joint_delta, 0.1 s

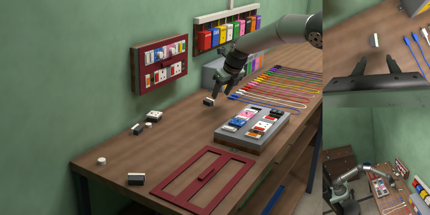R joints 3 56 -30 64 32 41 -14, 756 -248 71, 38 -18 -91, -37 -93 2, 54. Torso joints 434. Base. Camera 199 909 546, 55 -74 -39, -81 -59 -1

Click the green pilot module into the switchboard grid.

R506562484395474508510500 B500500500
